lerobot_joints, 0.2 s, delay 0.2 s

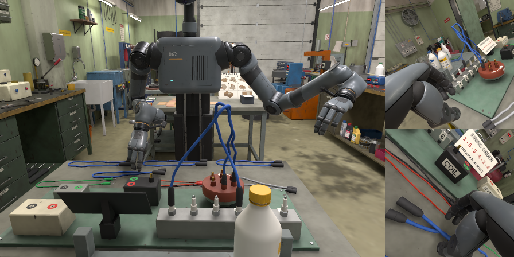R joints -35 24 -35 133 -27 -63 36, 337 -190 44, 0 -13 -99, 100 0 0, 44, tips 16 17 123, 26 77 125, 6 77 124, -13 41 67. L joints -9 35 44 108 91 -92 -37, 423 470 221, 17 -39 -90, -82 45 -35, 24, tips 17 -27 124, 25 -67 124, 6 -67 124, -13 -40 67. Torso joints 724. Base. Camera 1281 107 473, -96 -8 -28, -8 100 -1
{"right_j1.pos": -35.0, "right_j2.pos": 24.0, "right_j3.pos": -34.8, "right_j4.pos": 132.8, "right_j5.pos": -26.8, "right_j6.pos": -63.4, "right_j7.pos": 35.5, "right_grip.pos": 46, "right_thumb_x.pos": 16.4, "right_thumb_y.pos": 16.5, "right_thumb_z.pos": 123.4, "right_index_x.pos": 26.3, "right_index_y.pos": 77.0, "right_index_z.pos": 124.7, "right_middle_x.pos": 5.6, "right_middle_y.pos": 77.1, "right_middle_z.pos": 124.2, "right_ring_x.pos": -13.1, "right_ring_y.pos": 40.6, "right_ring_z.pos": 66.7, "left_j1.pos": -8.6, "left_j2.pos": 34.7, "left_j3.pos": 43.8, "left_j4.pos": 107.9, "left_j5.pos": 90.7, "left_j6.pos": -91.7, "left_j7.pos": -36.9, "left_grip.pos": 25, "left_thumb_x.pos": 16.7, "left_thumb_y.pos": -26.6, "left_thumb_z.pos": 123.8, "left_index_x.pos": 25.3, "left_index_y.pos": -66.9, "left_index_z.pos": 124.4, "left_middle_x.pos": 5.6, "left_middle_y.pos": -66.8, "left_middle_z.pos": 124.3, "left_ring_x.pos": -13.1, "left_ring_y.pos": -40.2, "left_ring_z.pos": 67.0, "t1.pos": 724.1, "forward.pos": 0.0, "left.pos": 0.0, "turn_left.pos": 0.0}

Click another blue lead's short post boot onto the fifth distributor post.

{"right_j1.pos": -41.4, "right_j2.pos": 31.1, "right_j3.pos": -33.1, "right_j4.pos": 139.5, "right_j5.pos": -23.7, "right_j6.pos": -50.7, "right_j7.pos": 34.8, "right_grip.pos": 33, "right_thumb_x.pos": 16.4, "right_thumb_y.pos": 23.2, "right_thumb_z.pos": 123.5, "right_index_x.pos": 26.0, "right_index_y.pos": 69.6, "right_index_z.pos": 124.7, "right_middle_x.pos": 5.6, "right_middle_y.pos": 69.0, "right_middle_z.pos": 124.2, "right_ring_x.pos": -13.2, "right_ring_y.pos": 40.6, "right_ring_z.pos": 66.8, "left_j1.pos": -8.6, "left_j2.pos": 34.7, "left_j3.pos": 43.8, "left_j4.pos": 107.9, "left_j5.pos": 90.7, "left_j6.pos": -91.7, "left_j7.pos": -36.9, "left_grip.pos": 25, "left_thumb_x.pos": 16.8, "left_thumb_y.pos": -26.7, "left_thumb_z.pos": 124.0, "left_index_x.pos": 25.2, "left_index_y.pos": -67.3, "left_index_z.pos": 124.4, "left_middle_x.pos": 5.6, "left_middle_y.pos": -67.0, "left_middle_z.pos": 124.3, "left_ring_x.pos": -13.1, "left_ring_y.pos": -40.2, "left_ring_z.pos": 67.2, "t1.pos": 723.7, "forward.pos": 0.0, "left.pos": 0.0, "turn_left.pos": 0.0}
